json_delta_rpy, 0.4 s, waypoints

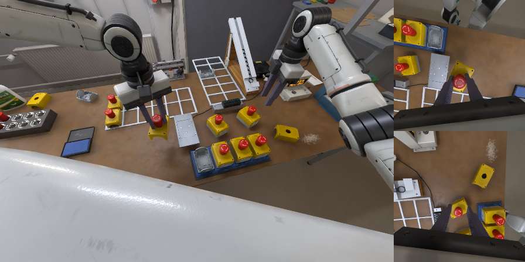R 611 -184 150, -1 0 -100, -97 -22 1, 46. L 378 208 173, -1 0 -100, -71 70 1, 35. Base. Head 13 57. Camera 138 15 545, 53 12 -84, 22 -98 0

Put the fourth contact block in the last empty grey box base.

{"right": {"position": {"x": -0.2, "y": -0.4, "z": -0.2}, "rotation": {"roll": 0.0, "pitch": 0.0, "yaw": -0.1}}, "left": {"position": {"x": -0.1, "y": 0.0, "z": 0.3}, "grip": 0.20}, "base": {"forward": 0.0, "left": 0.0, "turn_left": 2.1}}
